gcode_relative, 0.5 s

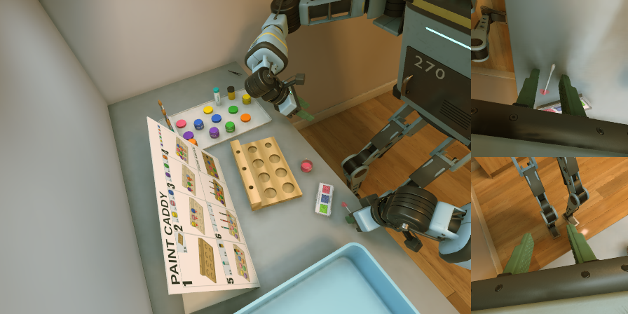R 386 -190 107, -71 27 -65, 36 93 0, 50. L 448 151 15, -2 -34 -94, 100 -6 0, 30. Base. Camera 818 270 683, -19 -56 -80, -90 43 -8

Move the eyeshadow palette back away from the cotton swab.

T2 G91 G1 X0.3 Y-2.2 Z22.0 A0.7 B0.0 C-1.0 S45.2
